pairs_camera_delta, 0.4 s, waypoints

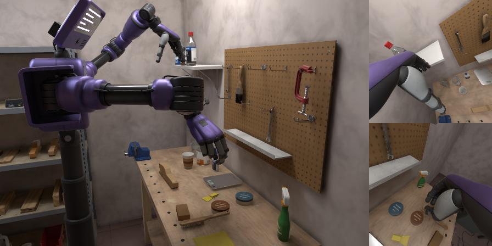R 168 178 1369, 23 89 38, 50 23 -83, 15, tips 27 65 214, 41 105 217, 10 107 217, -17 71 113, -38 69 102. L -93 -440 1843, 2 97 24, -84 15 -53, 168, tips 26 18 216, 37 -182 218, 7 -183 219, -22 -184 213, -49 -181 180. Camera 811, -3 -97 -24

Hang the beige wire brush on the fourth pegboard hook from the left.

R: position x=-4 y=+142 z=-28 rotation rx=-5.3 ry=+7.2 rz=+11.0 grip=+21 thumb thumb_x=-1 thumb_y=-14 thumb_z=+4 index index_x=+1 index_y=+8 index_z=+2 middle middle_x=+1 middle_y=+6 middle_z=+3 ring ring_x=+0 ring_y=+0 ring_z=+3 little little_x=+1 little_y=+0 little_z=+3 | L: position x=+1 y=-2 z=+0 rotation rx=-0.1 ry=+0.1 rz=-0.1 ring ring_x=+0 ring_y=+0 ring_z=+0
